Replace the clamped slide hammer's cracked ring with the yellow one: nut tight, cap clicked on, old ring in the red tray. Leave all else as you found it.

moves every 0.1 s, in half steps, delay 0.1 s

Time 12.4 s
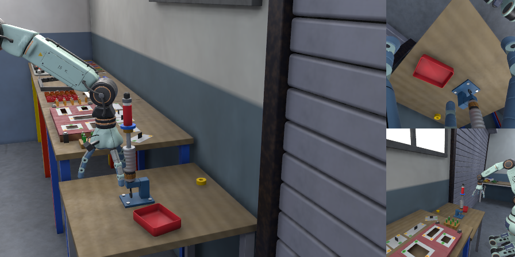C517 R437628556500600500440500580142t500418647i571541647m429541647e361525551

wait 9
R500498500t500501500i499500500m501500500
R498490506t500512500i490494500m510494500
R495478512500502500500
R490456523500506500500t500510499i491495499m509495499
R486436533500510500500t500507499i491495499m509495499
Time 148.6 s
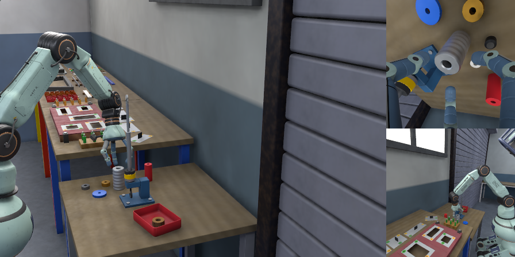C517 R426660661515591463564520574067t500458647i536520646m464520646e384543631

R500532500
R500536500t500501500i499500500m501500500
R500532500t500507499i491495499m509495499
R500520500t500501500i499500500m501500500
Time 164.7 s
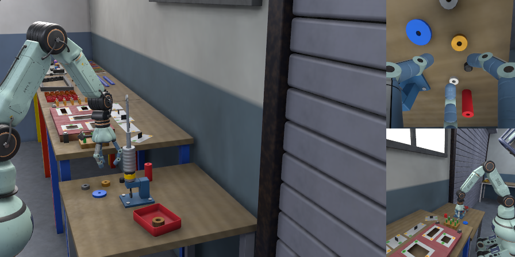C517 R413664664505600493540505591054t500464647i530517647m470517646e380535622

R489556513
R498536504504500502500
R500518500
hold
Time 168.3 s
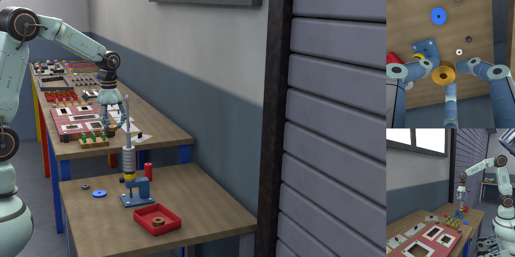C517 R423616653500600501540499592032t500474646i516509644m477514646e366521598

R528396470
R530396466
R532398462
R535404460
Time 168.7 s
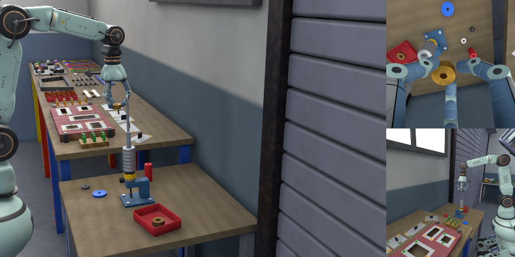C517 R429593645500600501540499592032t500474646i516509644m477514646e361519593

R537406454
R537424452498498500500
R537442452
R528476464
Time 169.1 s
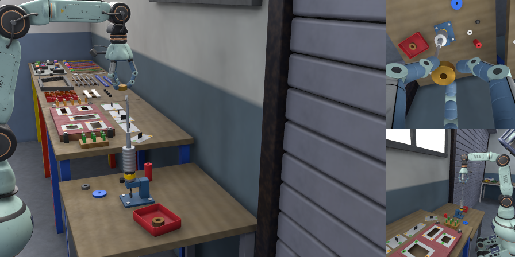C517 R437575635500600501539500592032t500474646i516509644m477514646e361519593

R517504477
R507520488
R502526496
R500520500
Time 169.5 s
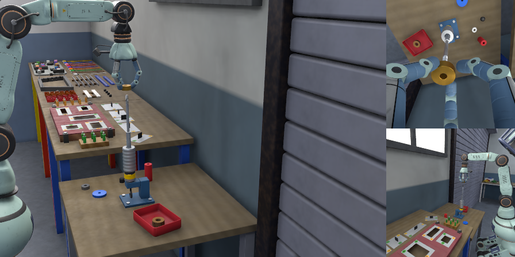C517 R440576631500600500539500592032t500474646i516509644m477514646e363520593

hold
hold
hold
R500502500
R502504500
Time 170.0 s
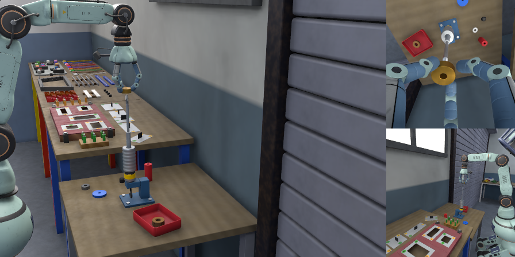C517 R440577631500600500539500592032t500474646i516509644m477514646e363520593

R502506500
R500508500
R500510500
R500508500
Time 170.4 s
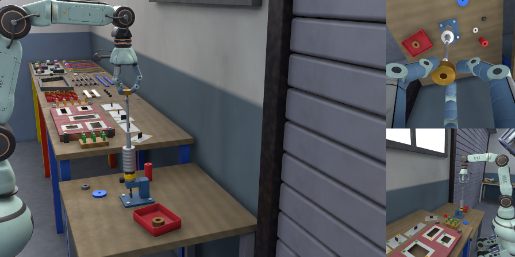C517 R440579631500600500539500592032t500474646i516509644m477514646e363520593

R500508500
R500508500
R500508500
hold
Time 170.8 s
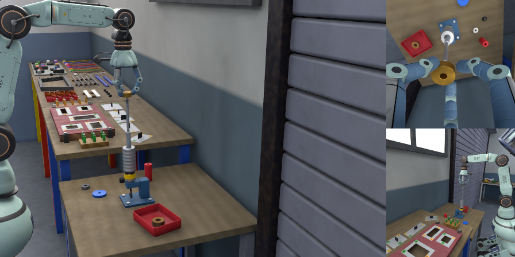C517 R440581631500600500539500592032t500474646i516509644m477514646e363520593

hold
hold
R500510500
R500522500
R500526500496500498500
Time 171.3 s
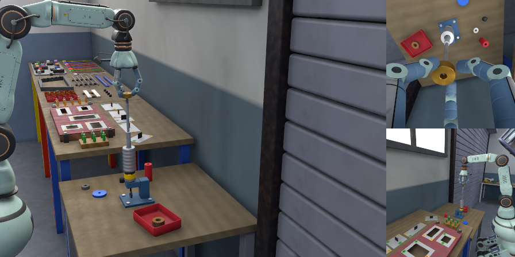C517 R440582631500600500539500592032t500474646i516509644m477514646e363520593

R498528502490500493500
R498538502485500487500
R498548504477500483500
R498554504473500480500
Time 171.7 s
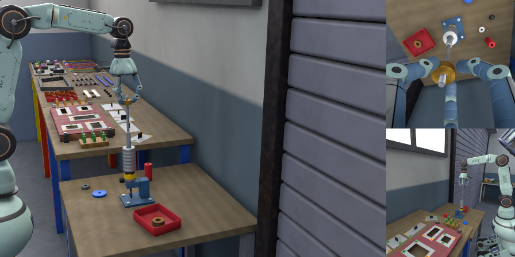C517 R440590631505600493540504592032t500474646i516509644m477514646e362520593

R498558504473500478500
R496550504477500481500
R496542502481500485500
R498538502487500491500
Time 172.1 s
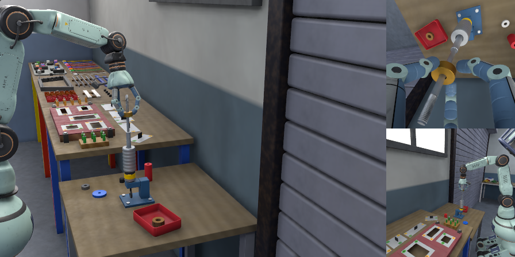C517 R440601631520595474541516590032t500474646i516509644m477514646e363520595

R500536500
R500538500
R498540500
R498534500
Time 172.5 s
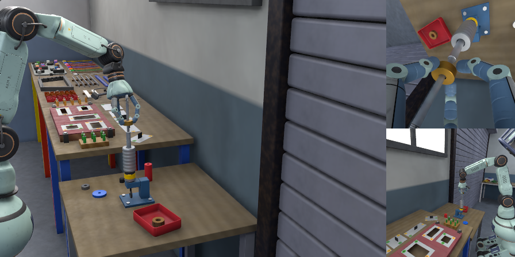C517 R440610631523592469542520589032t500474646i516509644m477514646e365521597

R500526500t500504499m504494499
R500512500t500501500m501498500
R500504500500502498500t500499500i501501500m499500500
Rt500497499i503502500m498502499
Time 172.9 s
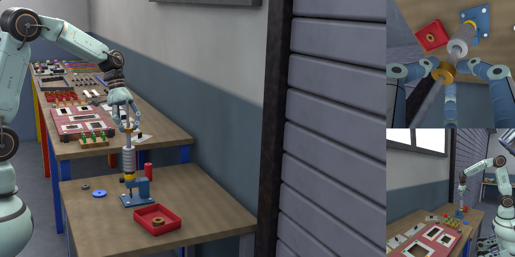C517 R440615631523592469542520589032t500473647i516509644m476514647e367522599

Rt500495499i505503500m496502499
Rt500493500i510505502m494503500
Rt500496500i509505502m497502500
R498498502t500499501i508504502
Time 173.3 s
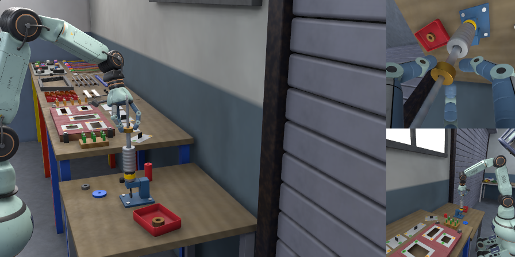C517 R440616631524592468543519588042t500468646i520512644m472516646e367522599

R491498511
R480498525i503502501
R465496546
R454498563502502500500t500494500i506504501m495503501
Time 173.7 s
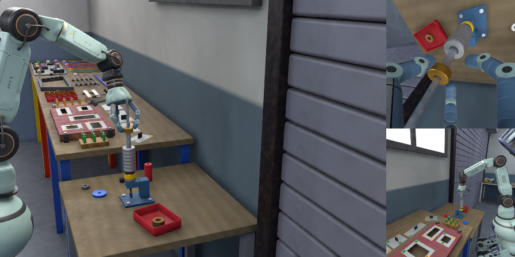C517 R438615634524592469543519588050t500467647i528516646m471517646e367522599

R452514559504504502500t500487500i512507500m489506501
R455536541508504504500t500488500m489506500
R461564522514508507500
R462586506517510509500
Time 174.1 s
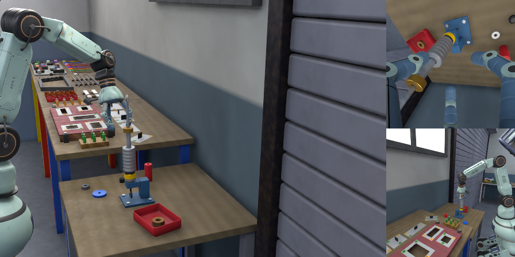C517 R428619645522593471545517588071t500456647i537521647m463522647e367523602

R462600500519512511500
R462602498519512511500
R462604498519514511500
R462602498519514511500
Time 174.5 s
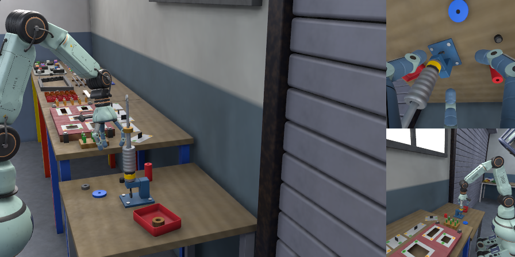C517 R420640646513597482551509585077t500454647i540523647m459523646e370524605

R462604498521512511500
R464602498519512511500
R470598498515510509500
R478590499512508507500
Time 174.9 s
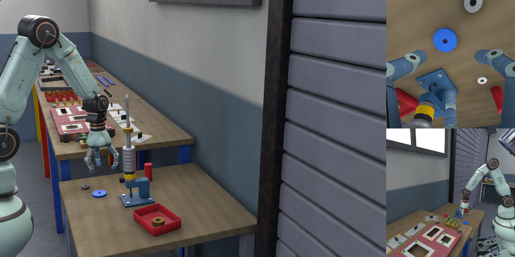C517 R411662646504600495559502581077t500454647i540523647m459523646e377529612

R488568499506504504500
R494542500
R498520500502500500500
hold
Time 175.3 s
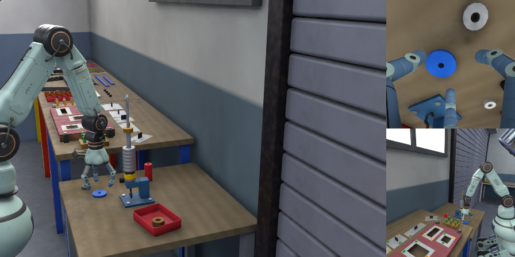C517 R408678646500600499562500578077t500454647i540523647m459523646e385536619

hold
hold
hold
R500512500
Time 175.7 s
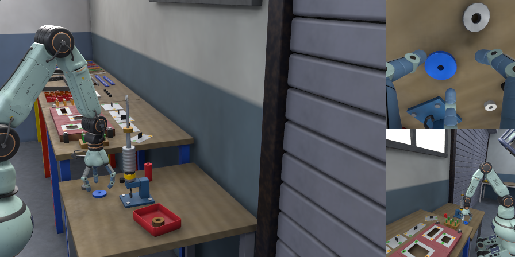C517 R408678646500600500562500578077t500454647i540523647m459523646e385537620

R500526500t500501500i499499500m501499500
R500530500t500505499i494497499m506497499
R500526500t500501500i499500500m501500500
R500514500i499500500m501500500
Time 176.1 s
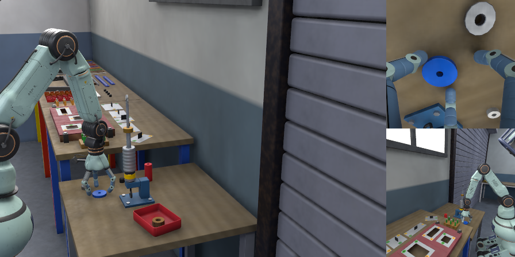C517 R408684646500600500562500578071t500457646i538522646m462522646e388540622

Ri501501500
Rm499500501
Rt500505500i496498501m504497501
hold
